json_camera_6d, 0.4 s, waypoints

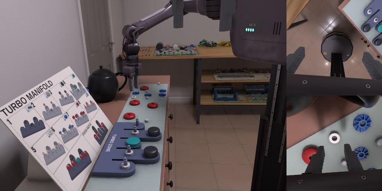R -49 -42 1269, 5 94 35, 51 -33 80, 37. L 108 -139 461, 5 93 35, -56 -27 79, 110. Camera 475, -5 -93 -35
{"right": {"position": [-0.049, -0.042, 1.269], "rotation": [-0.858, -0.141, 0.494, 0.511, -0.325, 0.796], "gripper": 0.037}, "left": {"position": [0.108, -0.139, 0.461], "rotation": [-0.829, 0.238, -0.506, -0.556, -0.267, 0.787], "gripper": 0.110}}

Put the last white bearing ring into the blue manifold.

{"right": {"position": [-0.046, 0.002, 1.287], "rotation": [-0.851, -0.146, 0.504, 0.523, -0.323, 0.789], "gripper": 0.037}, "left": {"position": [0.108, -0.139, 0.461], "rotation": [-0.829, 0.239, -0.506, -0.557, -0.267, 0.786], "gripper": 0.110}}
